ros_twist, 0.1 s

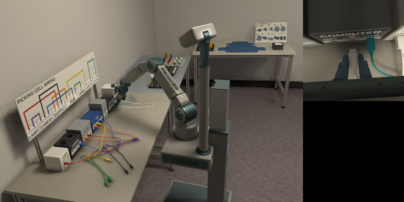R 689 -244 50, 45 4 -89, 10 -99 1, 19. Base. Camera -282 1405 980, 34 -83 -44, -94 -34 -8

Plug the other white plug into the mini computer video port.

twist: {linear: {x: 0.005, y: 0.000, z: -0.001}, angular: {x: 0.00, y: 0.00, z: 0.00}}
gripper: {position: 0.000}
cmd_vel: {linear: {x: 0.000, y: 0.000}, angular: {z: 0.00}}
